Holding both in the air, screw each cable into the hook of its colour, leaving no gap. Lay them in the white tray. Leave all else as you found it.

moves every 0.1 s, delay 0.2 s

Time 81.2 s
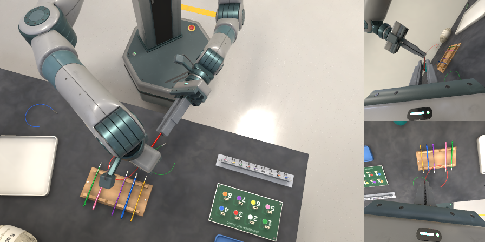C571 R474690289500600500415500552002e425637357 L488689310447500415444575535013e549724441

L500498502500500500500
L500498501498500497500
L500498501488500480500
L500498501476500461500e538483489
L501498502467500446500
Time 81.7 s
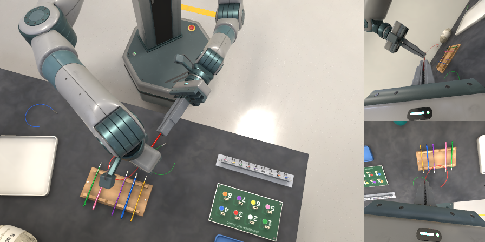C571 R474690289500600500415500552002e425637357 L488689310447500415444576534004e549724441

L501499502462500439500
L501499502460500436500
L500499502460500436500e527479491
L500499502460500435500e515486494
L500499502460500435500e507492496
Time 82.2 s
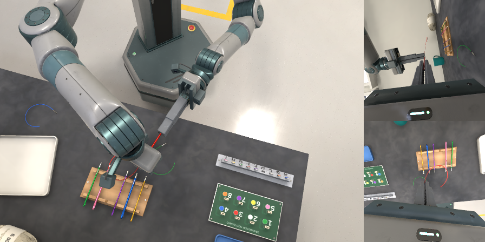C571 R475690289500600500415500552002e425637357 L488689310448500415513599492004e564717437

L500499501460500435500e504494497
L500499501460500435500e503495497
L501499501460500435500e503495497
L501499501460500435500e503495497
L501499501460500435500e503495497
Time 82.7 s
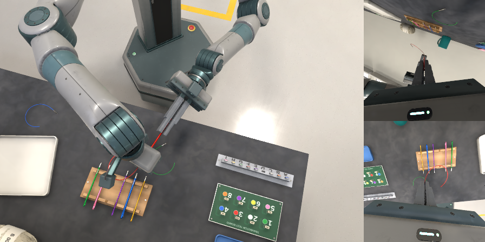C571 R474690289500600500415500552002e425637357 L488689310448500415579536451004e568713436

L501499501460500435500e503495497
L501499502460500435500e502495497
L501499502460499435500e502496498
L500499502460499435500e502496498
L500499501460499435500e502496497
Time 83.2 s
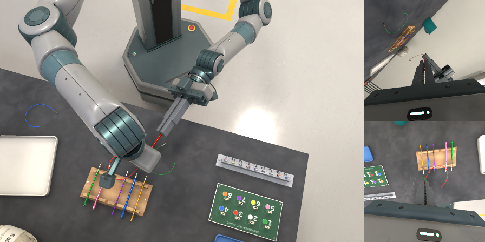C571 R475690289500600500415500552002e425637357 L488689310447500415567438458004e570712435

L500499501460499435500e502495497
L501498501460500434500e502495497
L501498501460500434500e502495498
L501499501460500435500e502496498
L500499501459499435500e501496498
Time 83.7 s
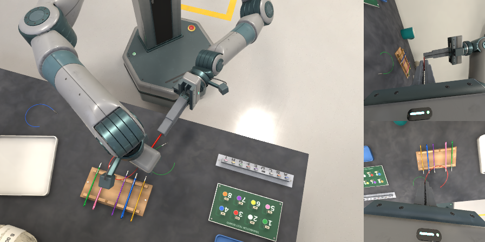C571 R475690289500600500415500552002e425637357 L488689310447500415488401507004e571711435

L500499501459499435500e501496498
L500498501460499435500e503494497
L501498502460499435500e508489495
L501498501460499435500
L501499501461500438500
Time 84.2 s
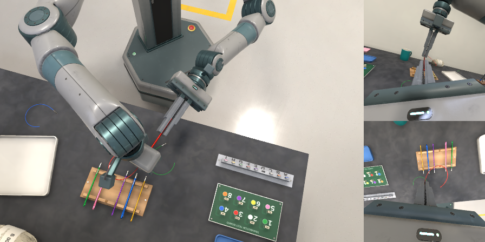C571 R474690289500600500415500552002e425637357 L488689310447500415421462549004e572710434

L501499501472500454500
hold
L500499502493499489500
hold
hold
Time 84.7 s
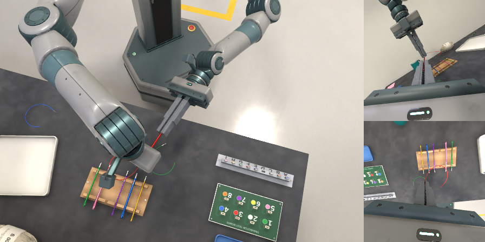C571 R475690289500600500415500552002e425637357 L488689310447500415421537549004e575706433

hold
hold
L501498501512500520510
L501498501525500539509
L500498501534500555500e470527510
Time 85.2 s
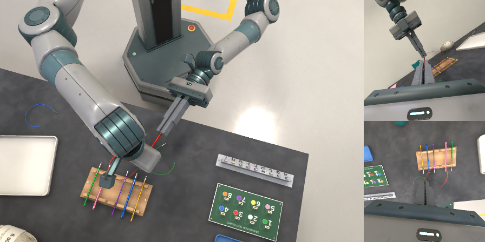C571 R475690289500600500415500552002e425637357 L488689310447500415421538549005e574707433

L500498502538500562500
L500499502539500564500
L501499502540500565500
L501499502540500565500
L500499502540500565500e458518510
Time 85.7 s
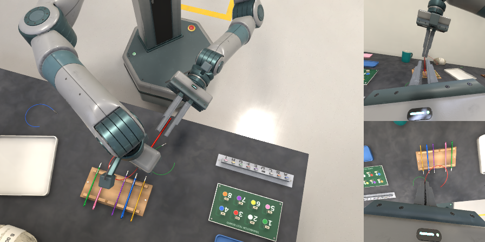C571 R474690289500600500415500552002e425637357 L488689310447500415425453547013e564716437

L500499502540500565500e473509505
L501499502540499564500e488503502
L501499501540499564500e495500500
L501498502540499565500e498499499
L500498501540500565500e500499499
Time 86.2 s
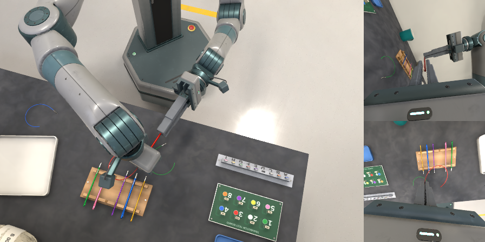C571 R474690289500600500415500552002e425637357 L488689310447500415496400502013e550723441

L500498502540500565500e501499499
L500498501540500565500e501498499
L501498502540500565500e501498499
L501498502540500565500e501498499
L501499502540500566500e501499499
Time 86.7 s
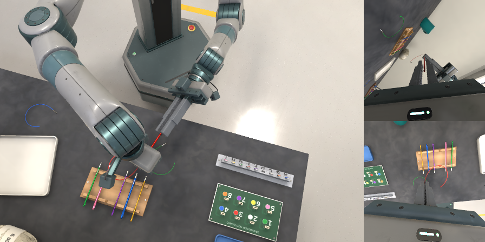C571 R474690289500600500415500552002e425637357 L488689310447501415571446455013e549724441

L501499501540499565500e501499499
L500499501540499565500e501499499
L500499502540500565500e500498498
L500498502540500566500e500498499
L500498502540500566500e500498499
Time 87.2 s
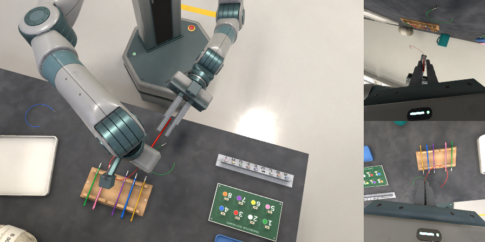C571 R474690289500600500415500552002e425637357 L488689310448500415576546453013e549724441

L500498502540500565500e501498498
L500499502540500565500e501498498
L501499501540500565500e501498498
L501499501541500565500e500498498
L501499502539500562500e500498498
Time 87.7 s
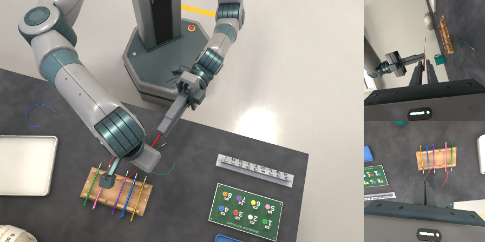C571 R474690289500600500415500552002e425637357 L488689310447500415504600497013e549724441

L500498502528500546500e501498498
L500498502516500527500
hold
L500499502502500504487
hold
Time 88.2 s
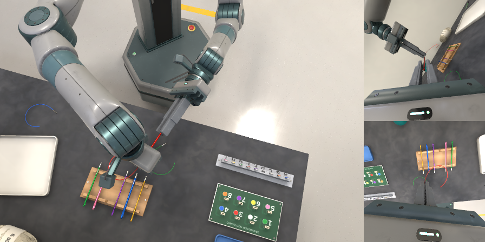C571 R474690289500600500415500552002e425637357 L488689310448500415444575534013e549724441

L501498501500500500500
L501498501
L501498501498500497500
L500498501488500480500
L500498502476500461500
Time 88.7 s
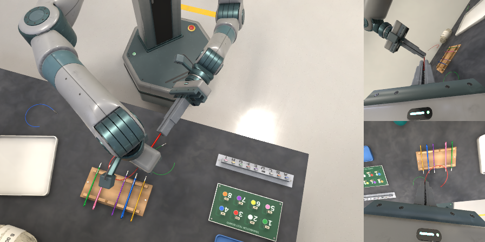C571 R474690289500600500415500552002e425637357 L488689310447500415443574535004e549724441

L500498502467500446500e547477486
L501499502462500439500
L501499502460500437500e541473487
L501499502460500436500e526480491
L500499502460500436500e514487494
